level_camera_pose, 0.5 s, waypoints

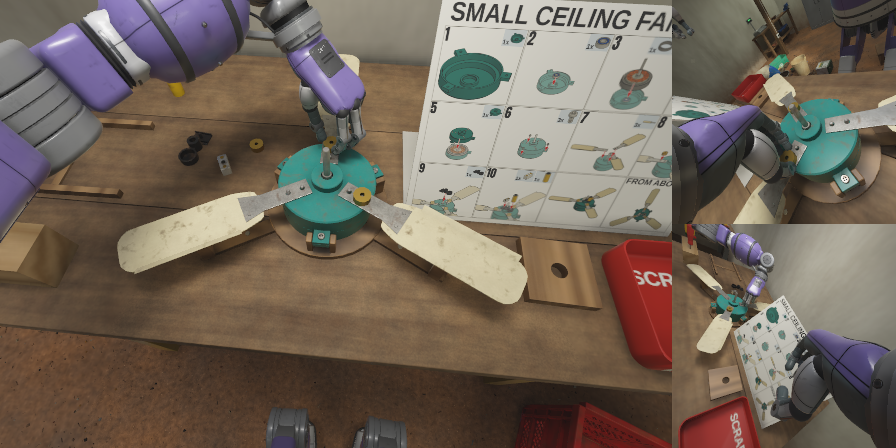R 440 147 163, 1 100 0, -60 0 80, 16, tips 17 25 106, 17 69 108, 6 44 74, -10 40 66. L -9 375 355, 0 100 0, -80 0 61, 17, tips 17 -32 124, 24 -64 125, 6 -64 125, -10 -41 58. Base. Head 6 61. Camera 470, 0 88 48, 100 0 0
R610537291501600500440500580016t500500500i500500500m500500500r500500500 L498594339500600500420500561017t500500500i500500500m500500500r500500500 B500500500 E500500

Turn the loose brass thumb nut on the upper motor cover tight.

L498594339500600500419500558003t500494498i500503499m500502499r500499498
